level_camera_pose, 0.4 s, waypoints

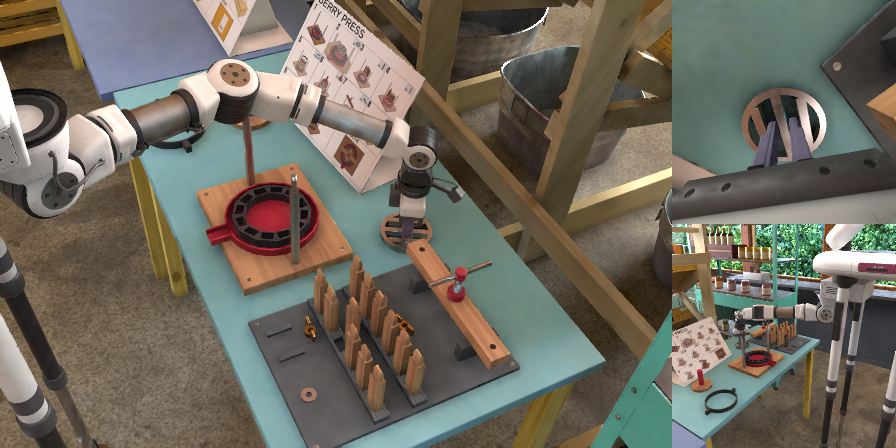R 178 1129 1053, -2 100 0, -9 0 -100, 16. Base. Camera 1135, 2 73 69, 100 -3 0
R544782513498600500491500400016 B500500500

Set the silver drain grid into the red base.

R544782513498600500491500400000 B499500500
